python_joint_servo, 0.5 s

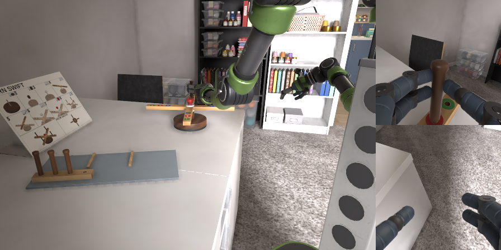R joints 31 -16 126 51 -82 63, 482 -330 146, 68 -18 -71, -26 -97 0, 59, tips 0 -39 145, 12 37 146, -12 37 146. L joints -14 30 50 103 -27 -14, 836 20 168, 100 1 -8, 1 -100 -1, 11, tips 0 14 145, 12 -14 146, -12 -14 146. Torso joints 588. Base. Camera -390 728 511, 81 -45 -37, -49 -87 -1
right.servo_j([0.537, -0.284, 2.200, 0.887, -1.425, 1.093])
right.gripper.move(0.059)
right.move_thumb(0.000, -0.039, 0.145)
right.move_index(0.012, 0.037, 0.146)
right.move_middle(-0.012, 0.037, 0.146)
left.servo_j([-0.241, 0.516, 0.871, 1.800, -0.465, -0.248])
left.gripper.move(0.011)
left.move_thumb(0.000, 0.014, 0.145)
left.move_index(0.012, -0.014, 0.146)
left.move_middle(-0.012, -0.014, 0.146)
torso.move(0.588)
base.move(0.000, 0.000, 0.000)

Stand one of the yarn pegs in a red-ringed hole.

right.servo_j([0.538, -0.284, 2.200, 0.889, -1.425, 1.092])
right.gripper.move(0.060)
right.move_index(0.012, 0.038, 0.146)
right.move_middle(-0.012, 0.038, 0.146)
left.servo_j([-0.242, 0.523, 0.843, 1.841, -0.469, -0.295])
left.gripper.move(0.018)
left.move_thumb(0.000, 0.018, 0.145)
left.move_index(0.012, -0.019, 0.146)
left.move_middle(-0.012, -0.019, 0.146)
